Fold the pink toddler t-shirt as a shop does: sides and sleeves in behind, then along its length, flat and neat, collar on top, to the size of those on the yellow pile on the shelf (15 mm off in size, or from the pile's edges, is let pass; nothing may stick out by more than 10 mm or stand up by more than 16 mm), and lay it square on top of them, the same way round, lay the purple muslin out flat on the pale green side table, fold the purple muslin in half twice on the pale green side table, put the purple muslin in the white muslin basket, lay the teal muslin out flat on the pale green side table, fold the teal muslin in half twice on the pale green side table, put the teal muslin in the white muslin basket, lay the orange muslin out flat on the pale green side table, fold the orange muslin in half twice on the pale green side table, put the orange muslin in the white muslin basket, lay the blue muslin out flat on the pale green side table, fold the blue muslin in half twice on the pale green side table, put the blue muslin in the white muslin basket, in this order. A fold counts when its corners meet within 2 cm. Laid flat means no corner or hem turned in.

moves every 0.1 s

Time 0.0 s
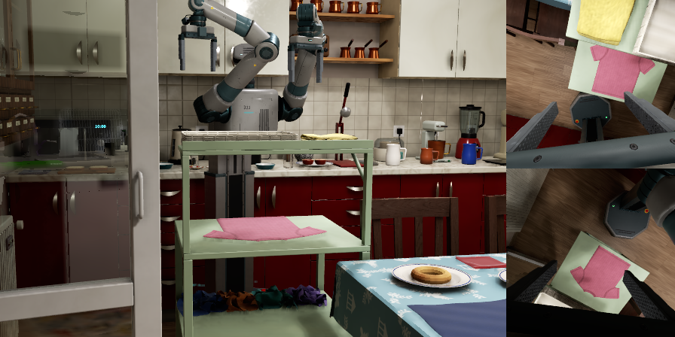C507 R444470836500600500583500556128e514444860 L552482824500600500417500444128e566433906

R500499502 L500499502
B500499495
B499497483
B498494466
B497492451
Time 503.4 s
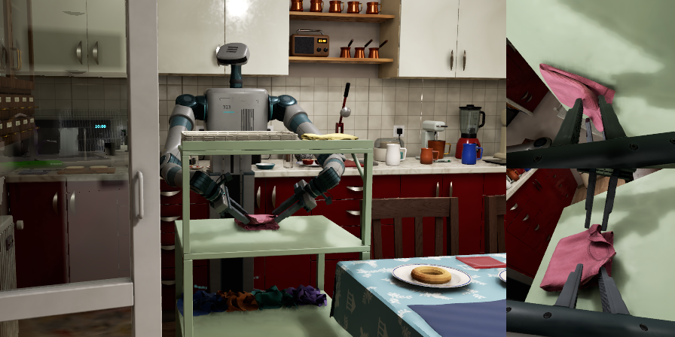C507 R495615798563561547517548414030e413570841 L523615804425563520518548414030e586563873

R502493494480500495500 L501494494480500496500
R502494492481500495500 L501494491481500497500
R502495490483500496500 L502494490482500497500
R502496488484500496500 L503495488484500497500
R503497487485500497500 L503496488484500497500
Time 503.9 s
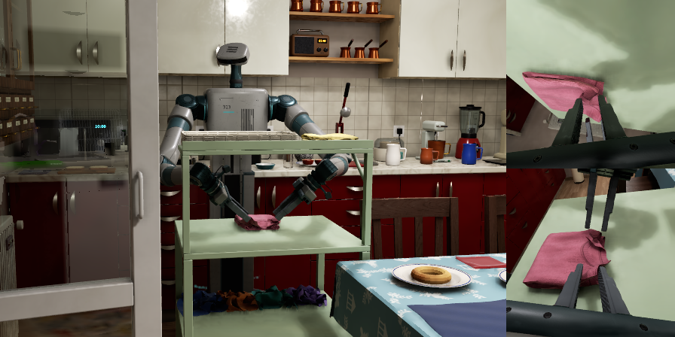C507 R496613794567568531520524405030e405573845 L524613800429570504519524405030e594564879

R503500484483500496500 L503500484483500497500
R504502482482500496500e498507506 L503502482481500497500
R503495484483500496500 L503495483483500497500
R502485489486500497500 L503485489486500497500
R498477500489500500500 L503477501490499496500
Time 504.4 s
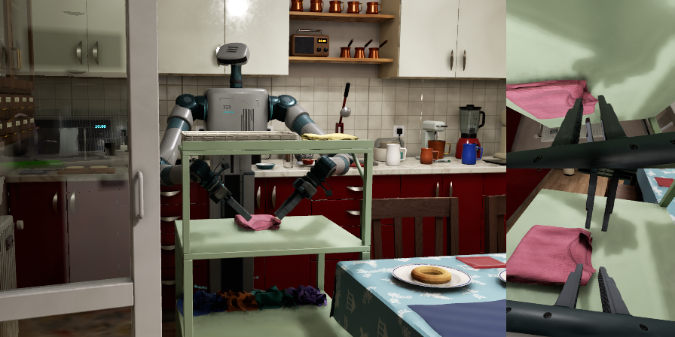C507 R497611788570570516521502402030e403575847 L525611793432572488520502402030e597565883

R493475511490500502500 L503475514492499495500
R489476519491501503500 L503476523493499493500
R487476523491501504500 L503477527493500493500
R487477524491500504500 L502476527493500493500
R487478524491500504500 L502478527494500493500
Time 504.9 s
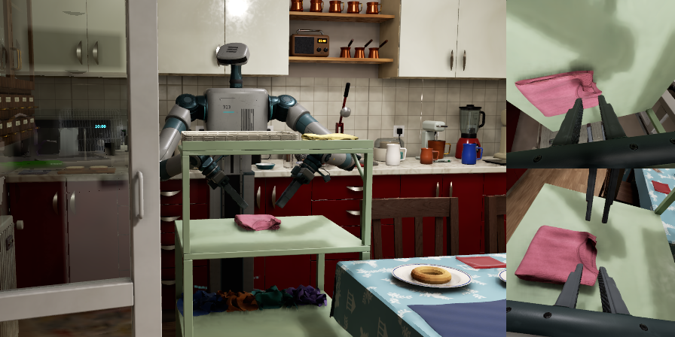C507 R493602795566575505520489403030e392575850 L526602802439576479520490403030e606563889

R488483526494500504500 L501482529497500494500e518490512
R489488529498500504500 L499488531500500495500e515491510
R490492532500500504500 L497491533502500496500
R490493533501500504500 L495493534503500496500
R490494534501500504500 L495494534503500496500
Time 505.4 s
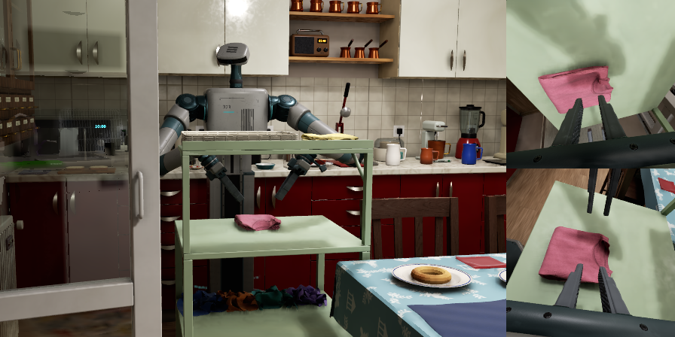C507 R489598806562578502520487403030e384575853 L526597814445581478520488403030e613560894

R491494532502500504500 L495495533503500497500
R493496524 L497496524502500498500
Re500502501
hold
hold
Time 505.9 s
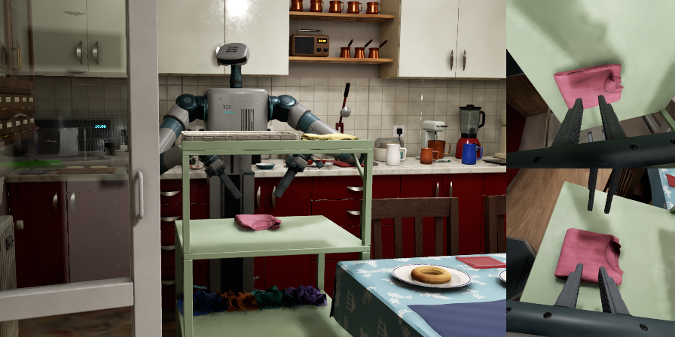C507 R487597813559580504520489403030e381575855 L525596821447582480520489403030e615559897

hold
hold
R509506504501500499520 L498504493500500502470
R519513507503500498500 L496509485500500504500
R527520510504500498500 L495514477501501506500
